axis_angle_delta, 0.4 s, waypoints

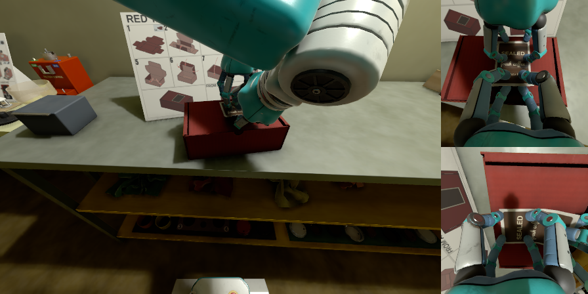R 534 -44 90, 2 0 -100, -82 57 -1, 52, tips 0 -33 123, 32 0 123, 0 33 123, -31 0 123. L 454 -58 104, 73 16 -67, 60 -61 52, 23, tips 0 18 124, 18 0 123, 0 -18 123, -18 0 123. Base. Head 0 43. Camera 158 0 269, 73 0 -68, 0 -100 0

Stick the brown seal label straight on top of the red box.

right position: -0.1 -0.3 -1.1; rotation: -0.59 0.80 0.07 1.1; gripper: 5.4; index: 0.1 0.0 0.0; middle: 0.0 0.2 0.0; ring: -1.6 0.0 0.3
left position: -2.8 0.6 1.6; rotation: 0.63 -0.29 -0.72 0.1; gripper: 3.2; thumb: 0.0 0.8 -0.1; index: 0.8 0.0 0.0; middle: 0.0 -0.8 0.0; ring: -0.8 0.0 0.0
base: 0.0 0.0 0.0
